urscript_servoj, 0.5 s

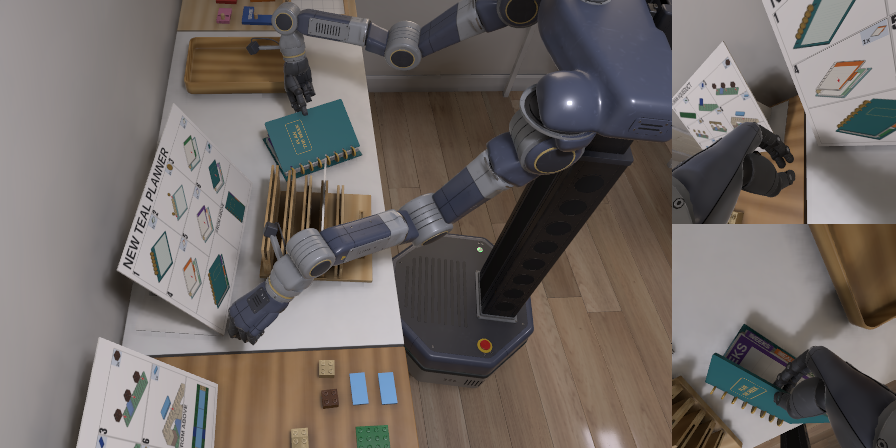R joints 10 55 -11 38 28 -107 60, 556 -158 86, -46 74 -49, 22 -44 -87, 0, tips 15 39 124, 24 52 125, 6 53 125, -10 43 56, -22 41 51. L joints 9 35 29 77 -15 -67 -2, 567 468 96, 5 3 -100, -80 -60 -6, 8, tips 15 -36 125, 23 -58 126, 6 -58 125, -10 -40 66, -22 -39 59. Torso joints 582. Base. Camera 393 879 1075, 3 -57 -82, -99 -11 4
servoj([0.1732, 0.9620, -0.1887, 0.6655, 0.4853, -1.8684, 1.0509]) # right
rq_move(255) # right
set_thumb([0.015, 0.039, 0.124]) # right
set_index([0.024, 0.052, 0.125]) # right
set_middle([0.006, 0.053, 0.125]) # right
set_ring([-0.010, 0.043, 0.056]) # right
set_little([-0.022, 0.041, 0.051]) # right
servoj([0.1599, 0.6182, 0.5036, 1.3362, -0.2701, -1.1744, -0.0341]) # left
rq_move(234) # left
set_thumb([0.015, -0.036, 0.125]) # left
set_index([0.023, -0.058, 0.126]) # left
set_middle([0.006, -0.058, 0.125]) # left
set_ring([-0.010, -0.040, 0.066]) # left
set_little([-0.022, -0.039, 0.059]) # left
set_torso([0.582])
set_base([0.000, 0.000, 0.0000])

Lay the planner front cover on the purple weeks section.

servoj([0.1788, 0.8686, -0.3134, 0.7963, 0.3932, -1.7490, 1.1149]) # right
set_thumb([0.018, 0.060, 0.116]) # right
set_index([0.021, 0.040, 0.120]) # right
set_middle([0.005, 0.046, 0.121]) # right
set_ring([-0.010, 0.042, 0.056]) # right
set_little([-0.021, 0.041, 0.051]) # right
set_thumb([0.014, -0.035, 0.124]) # left
set_index([0.023, -0.059, 0.126]) # left
